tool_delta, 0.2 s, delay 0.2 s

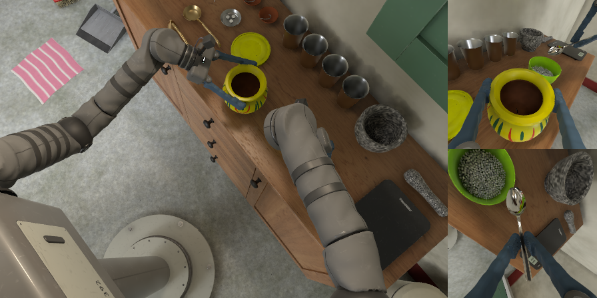R 230 841 210, 45 89 -6, 88 -43 18, 7. L 51 877 447, 88 42 -23, -26 0 -97, 115. Camera 1772, -1 96 29, 100 1 0

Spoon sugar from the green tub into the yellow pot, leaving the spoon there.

R532505485490490467493 L500500500500500500492
